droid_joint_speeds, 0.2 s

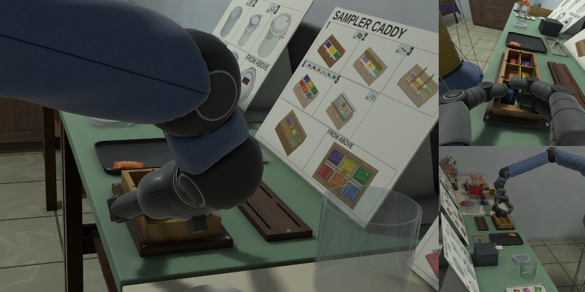R joints 93 62 -111 98 -45 53 115, 685 -270 49, -25 82 -52, 93 36 11, 7, tips 0 -18 159, 15 5 158, -15 18 160. Torso joints 600. Camera 735 -1021 390, 2 95 -32, 100 0 6

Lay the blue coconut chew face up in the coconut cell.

[-0.01, 0.00, 0.00, 0.00, 0.00, 0.00, 0.00, 1.00, 0.000, -0.006, 0.005, 0.000, 0.000, 0.000, 0.000, 0.000, 0.000, 0.000]
